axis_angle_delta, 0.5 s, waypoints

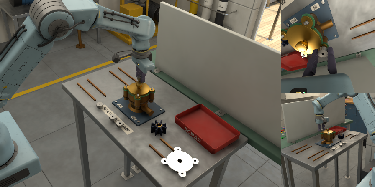R 619 -112 118, 0 0 -100, 19 98 0, 25. Base. Camera 31 -811 717, 52 61 -60, 78 -63 4

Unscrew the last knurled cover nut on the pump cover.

position: -1.1 -0.4 0.0; rotation: 0.00 0.00 1.00 61.6; gripper: 1.5
base: 0.0 0.0 0.0
